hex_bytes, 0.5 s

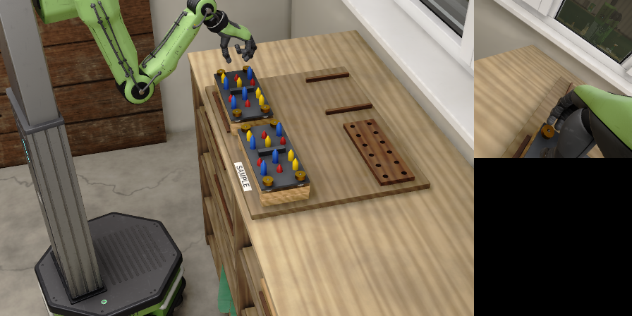R -33 932 1735, -2 100 5, 95 0 32, 35, tips 14 21 124, 24 72 125, 6 72 125, -10 40 66. Base. Camera 1060, -2 60 80, 100 4 0

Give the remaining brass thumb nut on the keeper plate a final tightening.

82B7037E57CB5F5488A0D800800800800800800800800800800800800800800800
